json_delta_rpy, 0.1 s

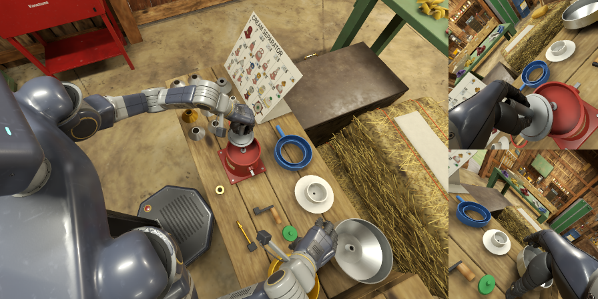R 423 -401 215, 25 0 -97, 97 0 25, 96, tips 15 -12 123, 21 106 124, 4 106 125, -13 107 122, -28 104 102. L 497 -9 197, 0 0 -100, -87 49 0, 12, tips 15 -30 124, 23 -58 126, 6 -56 125, -10 -43 56, -22 -42 51. Base. Camera 229 -263 864, 23 32 -92, 80 -60 -1

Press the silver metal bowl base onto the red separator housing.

{"left": {"position": {"x": -6.0, "y": -13.8, "z": 0.2}, "rotation": {"roll": 0.3, "pitch": 0.0, "yaw": -1.7}, "grip": 0.00}}
